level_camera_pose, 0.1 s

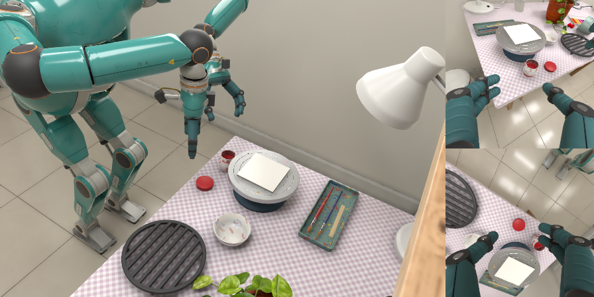R -31 566 681, 0 100 0, -6 0 100, 66, tips 0 -45 146, 12 39 147, -12 39 147. L 53 608 857, 32 63 -71, -88 -8 -47, 70, tips 0 47 146, 12 -40 146, -12 -40 146. Camera 717, 5 65 76, 100 -7 0
R492642420500600500494500600066t500500500i500500500m500500500 L513652464532563429412492453070t500500500i500500500m500500500

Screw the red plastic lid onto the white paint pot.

R498647421500600500482500598066t500501500i500502500m500502500 L512655460532550419408495461062t500491499i500505500m500505500
